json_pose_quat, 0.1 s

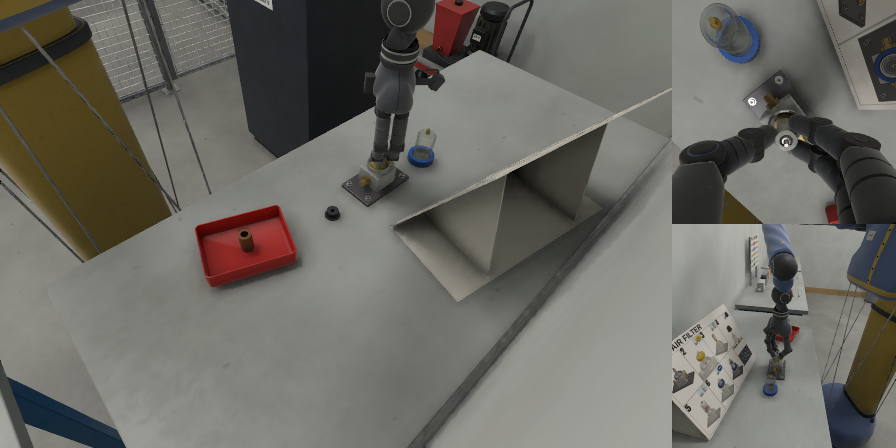R 662 200 99, -1 0 -100, 51 -86 0, 12, tips 0 -19 177, 15 14 179, -15 18 178. Camera 854 -369 590, -28 56 -78, 87 49 4
{"arm": {"position": [0.662, 0.200, 0.099], "rotation": [0.001, -0.965, -0.262, 0.002], "gripper": 0.012, "thumb": [0.000, -0.019, 0.177], "index": [0.015, 0.014, 0.179], "middle": [-0.015, 0.018, 0.178]}}

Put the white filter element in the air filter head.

{"arm": {"position": [0.663, 0.200, 0.099], "gripper": 0.015, "thumb": [0.000, -0.021, 0.177], "index": [0.015, 0.017, 0.179], "middle": [-0.015, 0.020, 0.178]}}
